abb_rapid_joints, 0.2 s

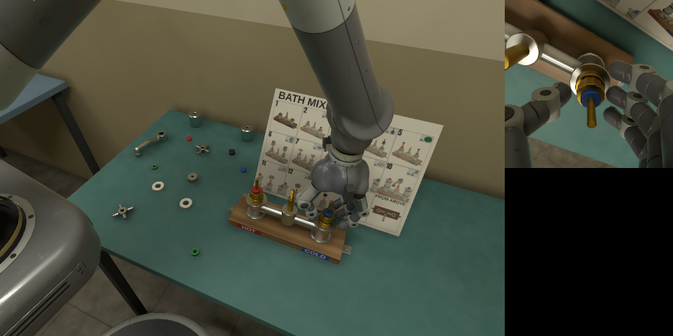R joints 32 47 -5 100 -3 37 7, 513 -326 120, 1 -1 -100, 54 -84 1, 39, tips 0 -32 176, 30 30 178, 0 30 178, -30 30 178. Torso joints 907. Camera 72 -367 661, 62 34 -70, 49 -87 1
MoveAbsJ [31.6,47.2,-5.1,100.5,-3.0,37.2,7.2], vmax, fine, tool0;
g_MoveTo 39.1;
Set_thumb [0.0,-32.0,175.8];
Set_index [30.3,29.9,178.2];
Set_middle [0.0,30.4,178.1];
Set_ring [-30.3,30.0,178.3];
Set_torso [907.3];

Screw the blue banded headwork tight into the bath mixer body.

MoveAbsJ [37.0,47.1,1.4,100.4,-11.2,37.0,-13.2], vmax, fine, tool0;
g_MoveTo 39.2;
Set_thumb [0.0,-32.1,175.7];
Set_index [30.3,30.2,178.3];
Set_middle [0.0,30.3,178.0];
Set_ring [-30.3,30.1,178.4];
